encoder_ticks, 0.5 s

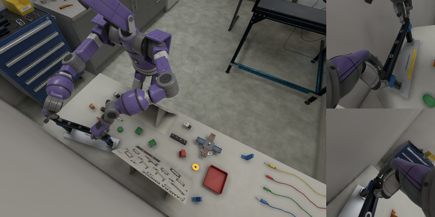R joints 104 4 -72 39 36 -107 107, 655 -149 207, 0 0 -100, 17 -98 0, 40, tips 15 20 124, 24 74 126, 7 75 125, -10 41 61. L joints 126 46 -114 94 84 -40 24, 589 153 207, 0 0 -100, -87 50 0, 39, tips 18 -20 124, 23 -75 125, 6 -74 125, -10 -41 60. Torso joints 461. Base. Camera 725 619 1063, -45 -25 -85, -50 87 1
3232,2090,1228,2494,2459,829,3263,40,15,20,124,24,74,126,7,75,125,-10,41,61,3478,2567,755,3118,3002,1590,2317,39,18,-20,124,23,-75,125,6,-74,125,-10,-41,60,461,0,0,2048

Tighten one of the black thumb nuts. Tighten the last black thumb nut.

3216,2217,1191,2737,2491,885,3154,41,15,19,124,23,74,126,7,74,125,-10,40,66,3498,2539,737,3178,2798,1479,2723,40,16,-19,124,23,-74,125,7,-74,126,-10,-40,65,460,0,0,2048
